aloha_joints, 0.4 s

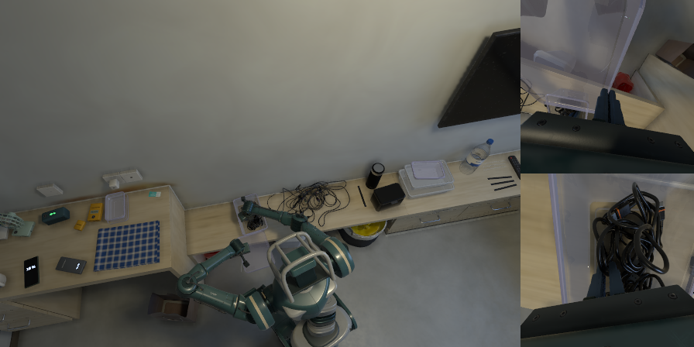R joints 61 -3 -63 42 46 -76 39, 600 -8 31, 17 4 -98, 3 -100 -4, 8. L joints 114 43 -120 128 -92 66 68, 375 146 192, 14 -4 -99, 24 97 0, 1. Torso joints 117. Base. Camera -224 236 1998, 46 -21 -86, -51 -86 -7
[1.990, 0.748, -2.087, 2.229, -1.603, 1.153, 1.190, 0.01, 1.066, -0.052, -1.097, 0.735, 0.802, -1.335, 0.677, 0.08, 0.117, 0.000, 0.000, 0.000]

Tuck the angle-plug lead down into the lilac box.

[1.990, 0.749, -2.087, 2.228, -1.601, 1.153, 1.188, 0.00, 1.053, -0.046, -1.103, 0.755, 0.796, -1.347, 0.693, 0.05, 0.117, 0.000, 0.000, 0.000]
